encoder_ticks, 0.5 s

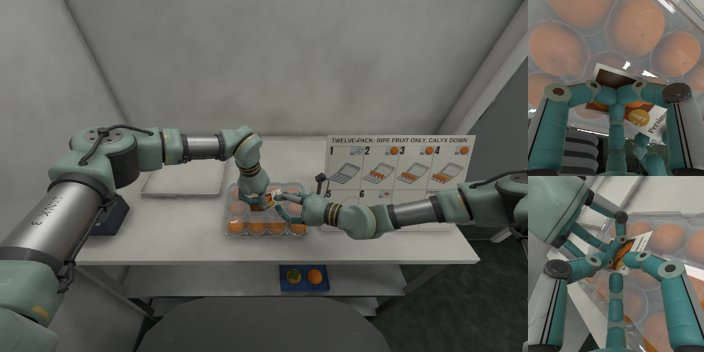R joints 81 42 -126 110 -53 -29 -57, 522 -51 98, 52 79 -33, 12 -45 -89, 20, tips 0 -18 147, 15 9 147, -16 9 147. L joints 85 14 -105 77 -110 78 12, 547 16 57, 0 -14 -99, 87 -48 7, 0, tips 0 8 132, 5 -4 131, -7 -3 132. Torso joints 438. Base. Head 0 45. Camera 108 -1 626, 70 0 -71, 0 -100 0
2972,2526,613,3296,1444,1713,1404,20,0,-18,147,15,9,147,-16,9,147,3014,2206,857,2926,798,2937,2179,0,0,8,132,5,-4,131,-7,-3,132,438,0,0,2048,2048,2561

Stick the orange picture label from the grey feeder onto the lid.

2958,2633,608,3390,1432,1711,1347,30,0,-26,147,23,13,147,-23,13,147,3011,2205,856,2923,797,2934,2178,0,0,6,132,5,-2,131,-5,-1,130,438,0,0,2048,2048,2561
